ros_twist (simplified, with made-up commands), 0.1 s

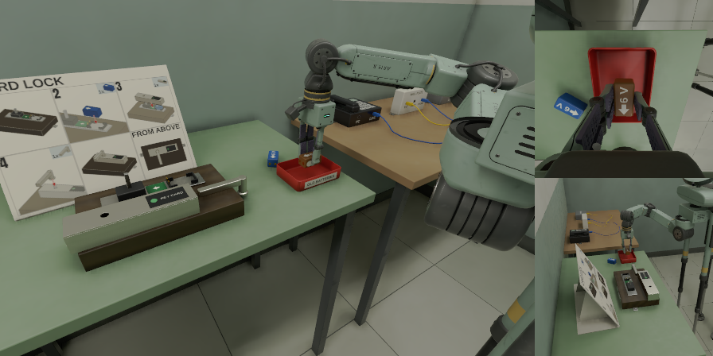R 619 -64 892, 0 -1 -100, -100 10 0, 30. Base. Camera 142 446 1239, 68 -52 -53, -60 -80 2

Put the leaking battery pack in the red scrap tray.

twist: {linear: {x: 0.001, y: 0.003, z: -0.106}, angular: {x: 0.00, y: 0.00, z: 0.00}}
gripper: {position: 0.000}
cmd_vel: {linear: {x: 0.000, y: 0.000}, angular: {z: 0.00}}
